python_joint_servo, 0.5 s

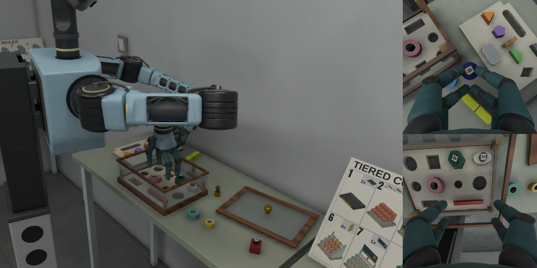R joints 95 36 -109 133 -99 75 -5, 302 -78 124, 1 0 -100, 22 -98 0, 80, tips 19 -47 131, 19 49 131, -19 49 131, -19 -49 131. L joints 79 24 -97 72 -83 100 120, 445 154 85, -44 15 -89, 33 94 0, 16, tips 19 16 130, 19 -16 131, -19 -7 128, -19 9 128. Torso joints 746. Base. Camera -111 -1037 704, 46 80 -40, 88 -48 4
right.servo_j([1.657, 0.622, -1.904, 2.320, -1.724, 1.314, -0.085])
right.gripper.move(0.080)
right.move_thumb(0.019, -0.047, 0.131)
right.move_index(0.019, 0.049, 0.131)
right.move_middle(-0.019, 0.049, 0.131)
right.move_ring(-0.019, -0.049, 0.131)
left.servo_j([1.373, 0.427, -1.694, 1.262, -1.450, 1.742, 2.087])
left.gripper.move(0.016)
left.move_thumb(0.019, 0.016, 0.130)
left.move_index(0.019, -0.016, 0.131)
left.move_middle(-0.019, -0.007, 0.128)
left.move_ring(-0.019, 0.009, 0.128)
torso.move(0.746)
base.move(0.000, 0.000, 0.000)

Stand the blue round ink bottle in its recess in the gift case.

right.servo_j([1.701, 1.003, -1.919, 2.355, -1.696, 1.355, 0.248])
right.gripper.move(0.043)
right.move_thumb(0.019, -0.030, 0.131)
right.move_index(0.019, 0.029, 0.132)
right.move_middle(-0.019, 0.029, 0.131)
right.move_ring(-0.019, -0.029, 0.131)
left.servo_j([1.635, 0.308, -1.804, 1.476, -1.367, 1.833, 1.840])
left.gripper.move(0.001)
left.move_thumb(0.019, 0.009, 0.128)
left.move_index(0.019, -0.006, 0.127)
left.move_ring(-0.019, 0.009, 0.127)
